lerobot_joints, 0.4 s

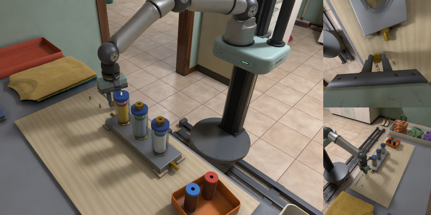R joints 18 72 24 48 -26 64 -74, 737 -114 42, 0 0 -100, 97 -25 0, 25. Torso joints 580. Base. Camera 1173 619 688, -54 -56 -63, -73 69 1
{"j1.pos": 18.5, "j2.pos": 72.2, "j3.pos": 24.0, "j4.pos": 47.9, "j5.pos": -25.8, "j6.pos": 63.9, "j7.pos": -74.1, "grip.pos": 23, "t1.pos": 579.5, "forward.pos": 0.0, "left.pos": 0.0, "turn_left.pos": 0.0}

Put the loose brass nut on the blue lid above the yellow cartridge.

{"j1.pos": 19.0, "j2.pos": 67.3, "j3.pos": 27.3, "j4.pos": 47.7, "j5.pos": -26.9, "j6.pos": 69.5, "j7.pos": -87.8, "grip.pos": 14, "t1.pos": 579.5, "forward.pos": 0.0, "left.pos": 0.2, "turn_left.pos": 0.0}
